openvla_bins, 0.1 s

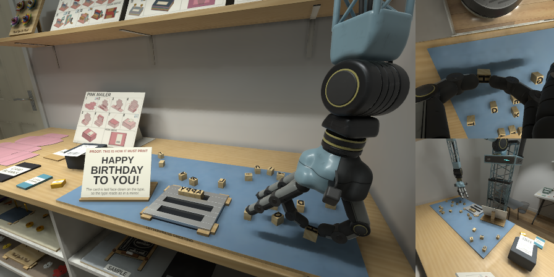R 208 180 426, -8 92 39, -84 -28 47, 16, tips 0 -22 158, 30 117 164, 0 17 160, -30 117 164. Camera 374, -3 -95 -31

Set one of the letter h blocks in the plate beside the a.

113 124 139 126 99 120 3 128 128 128 128 128 128 128 128 128 128 128 128
